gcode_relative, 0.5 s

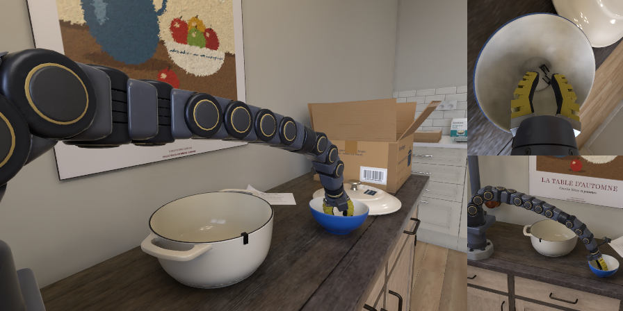R 678 33 42, 49 3 -87, 61 -73 32, 22. Camera 51 -200 327, 70 70 -17, 70 -71 -6

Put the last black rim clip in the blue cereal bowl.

G91 G1 X-14.5 Y0.8 Z43.3 A0.4 B1.0 C-2.1 S20.0
